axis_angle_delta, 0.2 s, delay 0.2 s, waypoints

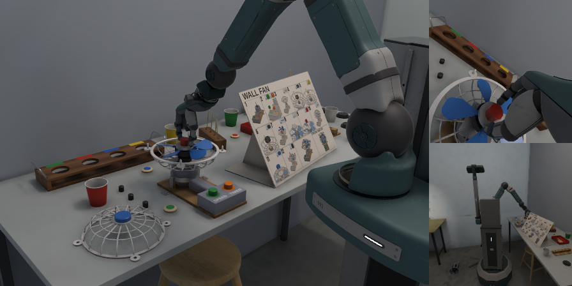R 212 -520 146, 9 1 -100, 13 -99 0, 23, tips 15 20 124, 15 73 126, 6 43 74. Base. Camera 672 505 580, -44 -82 -37, -88 47 2

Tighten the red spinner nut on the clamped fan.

position: 0.3 0.1 0.0; rotation: -0.21 0.55 0.81 32.4; gripper: 2.4; thumb: 0.0 0.0 0.0; index: 0.0 0.0 0.0; middle: 0.0 0.0 0.0
base: 0.0 0.0 0.0
